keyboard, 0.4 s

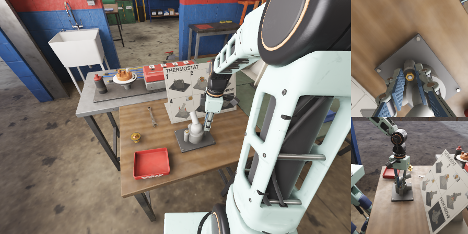R 151 502 449, 0 100 -1, -13 -1 -99, 21. Base. Camera 1459, 0 71 71, 100 0 0

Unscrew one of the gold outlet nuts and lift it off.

> a1 s4 e34 x21
